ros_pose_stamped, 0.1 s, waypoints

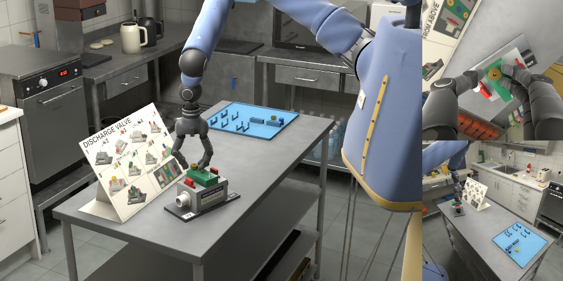R 624 -341 142, 0 0 -100, -100 6 0, 30, tips 0 -27 177, 15 26 178, -15 26 178. Base. Camera 775 1456 1025, -11 -91 -40, -99 13 -2
pose: {position: {x: 0.6239, y: -0.3407, z: 0.1423}, orientation: {x: 0.685, y: -0.729, z: 0.000, w: 0.000}}
gripper: {position: 0.0304}
thumb: {thumb_x: 0.0000, thumb_y: -0.0273, thumb_z: 0.1767}
index: {index_x: 0.0152, index_y: 0.0255, index_z: 0.1781}
middle: {middle_x: -0.0152, middle_y: 0.0258, middle_z: 0.1782}
base: {forward: 0.0000, left: 0.0000, turn_left: 0.000}

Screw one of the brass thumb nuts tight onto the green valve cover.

pose: {position: {x: 0.6242, y: -0.3408, z: 0.1421}, orientation: {x: 0.678, y: -0.735, z: 0.001, w: -0.001}}
gripper: {position: 0.0159}
thumb: {thumb_x: 0.0000, thumb_y: -0.0190, thumb_z: 0.1752}
index: {index_x: 0.0152, index_y: 0.0188, index_z: 0.1771}
middle: {middle_x: -0.0152, middle_y: 0.0186, middle_z: 0.1772}
base: {forward: -0.0001, left: 0.0000, turn_left: -0.001}
